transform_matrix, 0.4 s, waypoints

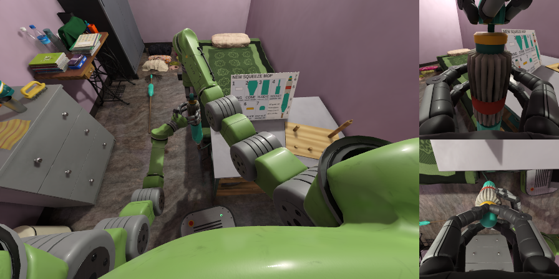R 677 -60 1080, 0 1 -100, -99 16 0, 0, tips 19 -4 143, 18 6 143, -18 11 145, -18 -13 145. L 676 -55 983, 64 -77 -9, -77 -64 0, 65, tips 19 40 146, 18 -41 146, -18 -40 146, -18 41 146. Base. Camera 98 -16 1602, 50 -12 -86, -23 -97 0
right matrix: -0.158 -0.987 0.004 0.677 -0.987 0.158 0.010 -0.060 -0.011 -0.002 -1.000 1.080; gripper: 0.000; thumb: 0.019 -0.004 0.143; index: 0.018 0.006 0.143; middle: -0.018 0.011 0.145; ring: -0.018 -0.013 0.145
left matrix: 0.055 -0.769 0.637 0.676 -0.072 -0.640 -0.765 -0.055 0.996 -0.004 -0.091 0.983; gripper: 0.065; thumb: 0.019 0.040 0.146; index: 0.018 -0.041 0.146; middle: -0.018 -0.040 0.146; ring: -0.018 0.041 0.146
base: 0.000 0.000 0.000

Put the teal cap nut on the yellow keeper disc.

right matrix: -0.907 -0.422 -0.001 0.679 -0.422 0.907 0.005 -0.061 -0.002 0.005 -1.000 1.081; thumb: 0.018 0.000 0.141; index: 0.018 -0.001 0.140; middle: -0.018 -0.002 0.140; ring: -0.018 0.001 0.139
left matrix: 0.067 -0.768 0.637 0.675 -0.081 -0.641 -0.763 -0.054 0.994 -0.001 -0.106 0.970; gripper: 0.050; thumb: 0.018 0.000 0.132; index: 0.018 0.016 0.121; middle: -0.018 0.016 0.122; ring: -0.018 -0.016 0.121
